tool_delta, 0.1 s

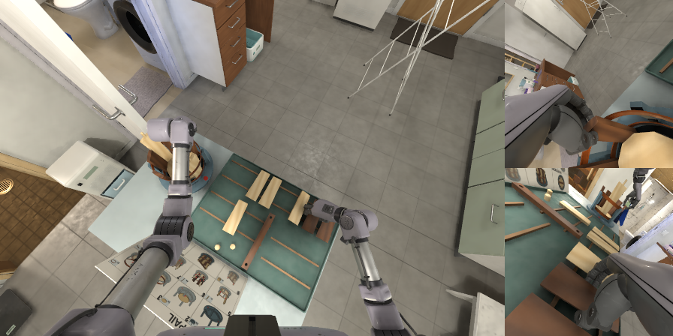R 275 831 95, 0 100 0, -87 0 49, 47, tips 15 15 124, 23 78 126, 5 77 125, -11 40 66, -27 38 60. L -284 693 417, -31 95 6, -50 -11 -86, 13, tips 14 -33 124, 22 -61 125, 5 -61 125, -12 -43 56, -28 -40 51. Base. Head 0 69. Camera 856, 0 93 36, 100 0 0

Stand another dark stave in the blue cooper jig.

R500500495501500500482t502526494i499488497m500491497r500500497l500500497 L498500493500500500506t500505500i500496500m500495500r500500500l500500500 B500500500
